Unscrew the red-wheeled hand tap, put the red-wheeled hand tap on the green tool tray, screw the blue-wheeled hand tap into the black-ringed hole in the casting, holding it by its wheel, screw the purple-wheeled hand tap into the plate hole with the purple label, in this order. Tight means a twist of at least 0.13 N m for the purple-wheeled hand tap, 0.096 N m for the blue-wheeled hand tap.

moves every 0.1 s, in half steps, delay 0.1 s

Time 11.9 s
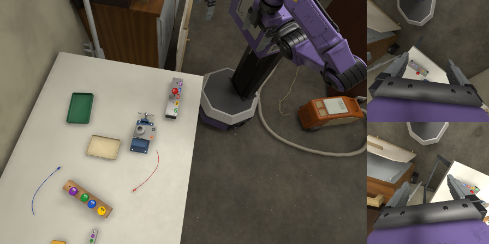C568 R533673450500600500538500408094e537615534 L574652394500600500539500408094e634632346

hold
B500500502
B500500508
B500500516
B500500526
L502500499 B500500534
B500500542
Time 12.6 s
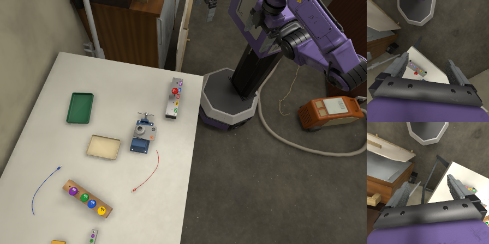C568 R534673447500600500542500409094e534615531 L577652393500600500542500409094e638632347

R502500499 L502500499 B500500549
R502500499 B500500556
L502500499 B500500562
B500500568
B500500574
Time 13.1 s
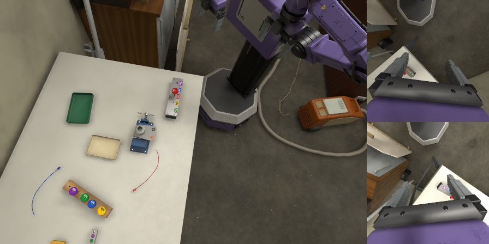C568 R540673432500600500557500418094e525615515 L592652386500600500558500418094e660633352

B500500579
B500500582
R502500499 B500500585
B500500587
B500500589
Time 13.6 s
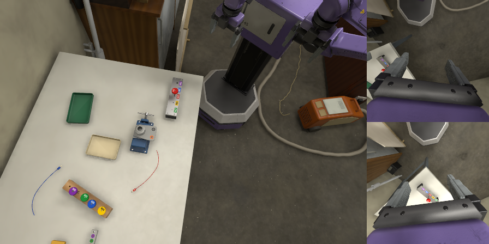C568 R554673411500600500578500437094e517615487 L617652382500600500578500437094e692633368

L503500501 B500500590
B500500590
B500500589
B500500586
B500500584
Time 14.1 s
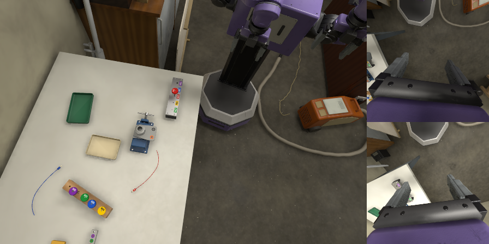C568 R576673393500600500593500464094e518614454 L645652385500600500593500464094e720633395

B500500580
B500500576
B500500571
B500500566
L497500499 B500500559
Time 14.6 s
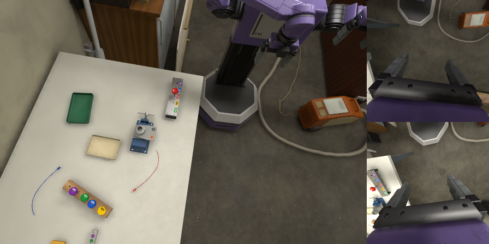C568 R599673384500600500600500491094e527614426 L668652395500600500600500492094e738633425

B500500552
R497500499 B500500544
B500500537
B500500529
B500500521
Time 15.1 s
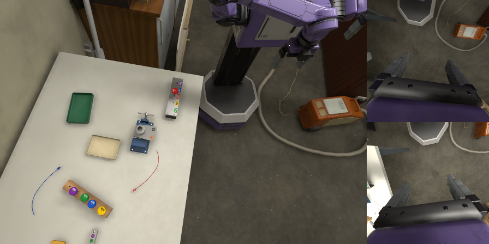C568 R615673382500600500600500509094e536615410 L680652404500600500600500509094e744633447

B500500512
R497498499 L497498499 B501500504
B504500498
R497500499 B510500494
B517500491
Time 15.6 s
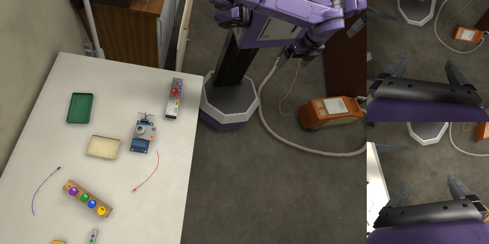C568 R618673381500600500599500513094e538615406 L683652406500600500599500513094e745632451

B524500488
B529500484
B535499481
B541499478
B547499477
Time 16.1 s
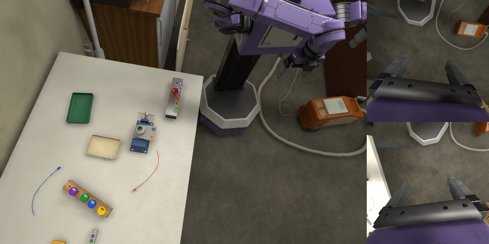C568 R616673369500600500600500509094e537615398 L681652391500600500600500509094e745632433

B552499475
L500502496 B557498471
R499500498 B561498469
B565498468
B568498467
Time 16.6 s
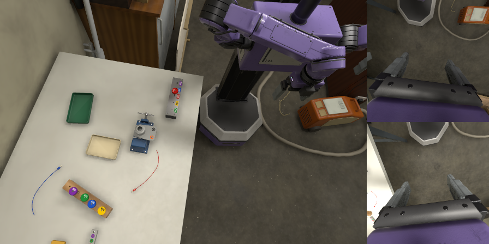C568 R608673343500600500600500499094e532615380 L676652359500600500600500499094e743632394

B571498464
B574497463
B576497462
B578497461
B579497462
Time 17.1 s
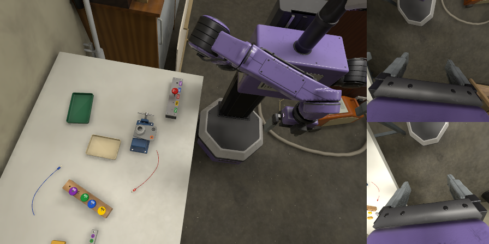C568 R594673310500600500599500486094e524615356 L663652317500600500599500486094e735632343

B579497460
B579497461
B579497461
B578497462
B576497462
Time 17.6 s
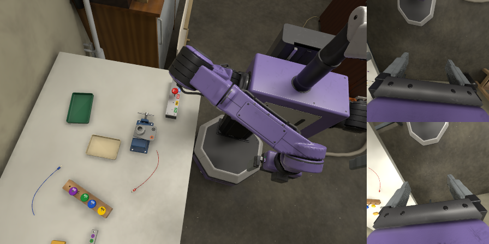C568 R574673275500600500596500472094e511615330 L644652272500600500596500473094e718632288

B573497464
B571497465
B568498467
B565498469
B560498470
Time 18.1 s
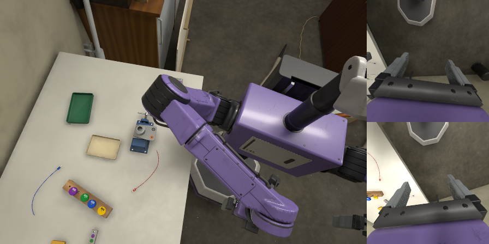C568 R552673246500600500592500460094e496615309 L620652234500600500592500460094e696632240

B556498471
B551498475
B546499478
B540499481
B534499484
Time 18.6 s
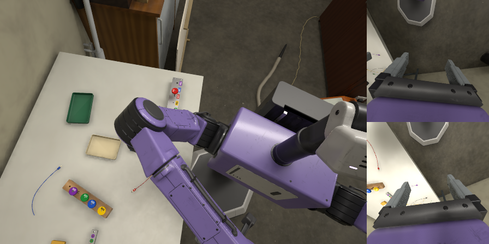C568 R532673226500600500587500451094e483615294 L599652207500600500587500452094e675632206

B528499486
B522499490
B516499493
B510499495
hold
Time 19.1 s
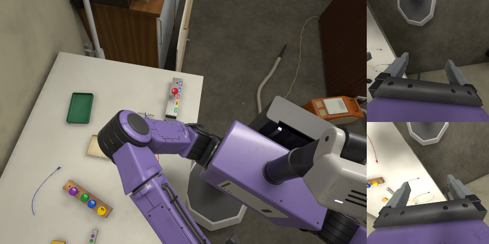C568 R522673217500600500585500447094e476615287 L588652195500600500585500448094e664632191

B501500494
B499500489
B500500481
B500500475
B500500469
